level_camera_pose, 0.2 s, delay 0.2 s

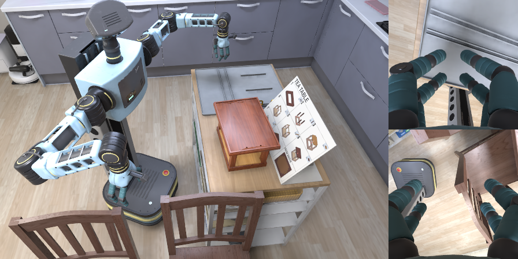R -222 811 451, 0 100 -1, -35 -1 -94, 79, tips 19 -48 131, 19 48 131, -19 48 131, -19 -48 131. L 153 929 1383, 0 100 -1, 41 -1 -91, 17, tips 18 17 131, 19 -17 131, -19 -17 131, -19 17 131. Base. Camera 1076, 0 75 66, 100 0 0
R445703363500600499465499406079t500500500i500500500m500500500r500500500 L538732596500600499541499409017t500500500i500500500m500500500r500500500 B500500500

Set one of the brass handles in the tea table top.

R445704361500600500465500406080 L539732594500600500541500409018i500499500 B572476387
